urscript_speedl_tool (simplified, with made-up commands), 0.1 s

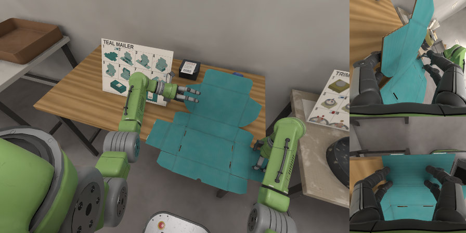R 386 717 297, 0 100 0, -32 0 -95, 75, tips 18 -45 147, 18 46 147, -18 47 147, -18 -45 147. L 85 574 542, 93 37 0, 29 -74 -61, 79, tips 18 48 147, 18 -48 147, -18 -48 147, -18 48 146. Base. Camera 1515, 0 80 60, 100 0 0

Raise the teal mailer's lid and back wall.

right: speedl(in_tool([0.000, 0.000, 0.000, 0.00, 0.00, 0.00]), a=5)
right: rq_move(132)
right: set_thumb([0.000, 0.000, 0.000])
right: set_index([0.000, 0.000, 0.000])
right: set_middle([0.000, 0.000, 0.000])
right: set_ring([0.000, 0.000, 0.000])
left: speedl(in_tool([-0.102, 0.213, -0.108, -0.33, -0.42, 1.25]), a=5)
left: rq_move(94)
left: set_thumb([0.000, 0.000, 0.000])
left: set_index([0.000, 0.000, 0.000])
left: set_middle([0.000, 0.000, 0.000])
left: set_ring([0.000, 0.000, 0.000])
set_base([0.000, 0.000, 0.00])
